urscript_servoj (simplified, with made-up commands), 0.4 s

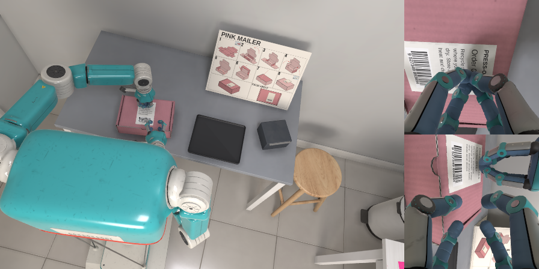R joints -15 10 -44 137 -30 -58 74, 348 -99 121, 87 22 -43, 46 -66 60, 34, tips 0 -24 123, 24 0 123, 0 24 123, -24 0 123. L joints 82 10 -79 67 82 -81 -57, 457 -39 96, -2 -1 -100, 64 77 -2, 0, tips 0 4 123, 7 0 123, 0 -4 123, -7 0 123. Torso joints 440. Base. Camera -195 -240 1256, 43 -5 -90, 11 -99 10
right: servoj([-0.2689, 0.1721, -0.7673, 2.3877, -0.5191, -1.0147, 1.2831])
right: rq_move(186)
right: set_thumb([0.000, -0.024, 0.123])
right: set_index([0.024, 0.000, 0.123])
right: set_middle([0.000, 0.024, 0.123])
right: set_ring([-0.024, 0.000, 0.123])
left: servoj([1.4259, 0.1748, -1.3741, 1.1706, 1.4341, -1.4129, -0.9956])
left: rq_move(255)
left: set_thumb([0.000, 0.004, 0.123])
left: set_index([0.007, 0.000, 0.123])
left: set_middle([0.000, -0.004, 0.123])
left: set_ring([-0.007, 0.000, 0.123])
set_torso([0.440])
set_base([0.000, 0.000, 0.0000])

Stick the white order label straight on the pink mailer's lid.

right: servoj([-0.0645, 0.6841, -0.4294, 2.4128, 0.3539, -0.8184, 1.2815])
left: servoj([1.4129, 0.1795, -1.3354, 1.1919, 1.4088, -1.4513, -0.3065])
left: rq_move(202)
left: set_thumb([0.000, 0.021, 0.123])
left: set_index([0.021, 0.000, 0.123])
left: set_middle([0.000, -0.021, 0.124])
left: set_ring([-0.021, 0.000, 0.123])
set_base([0.000, 0.000, 0.0001])
